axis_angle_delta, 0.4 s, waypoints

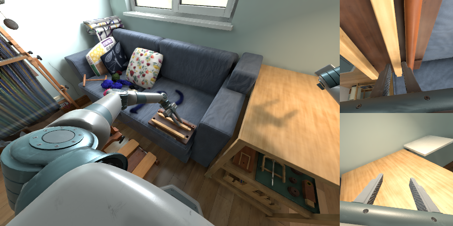R 933 -377 984, 82 -41 -39, -54 -78 -31, 70. L 632 259 542, -2 -67 -74, 100 -3 0, 29. Base. Head 32 49. Camera 123 41 1300, 56 35 -75, 52 -85 0

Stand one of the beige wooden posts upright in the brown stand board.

right position: 0.0 0.0 0.0
left position: 0.1 0.0 -1.4; rotation: 0.54 -0.65 0.54 0.1
base: 0.0 0.0 0.0
head: -0.1 0.0
